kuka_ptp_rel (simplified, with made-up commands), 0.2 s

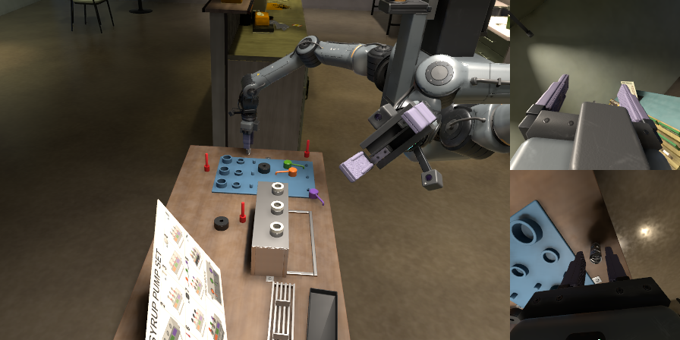R joints 81 66 -123 59 -51 16 -63, 418 -646 832, 0 0 -100, -46 -89 0, 38. L joints 20 129 -5 130 -65 -63 115, 434 585 1490, 64 74 22, 55 -25 -80, 94. Torso joints 477. Base. Camera 671 1030 1748, -14 -84 -53, -99 15 3

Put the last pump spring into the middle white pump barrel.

R: PTP_REL {A1 -0.46, A2 -0.30, A3 0.03, A4 -0.31, A5 0.38, A6 0.14, A7 0.17}
L: PTP_REL {A1 0.05, A2 0.01, A3 -0.06, A4 -0.02, A5 0.12, A6 0.01, A7 -0.12}
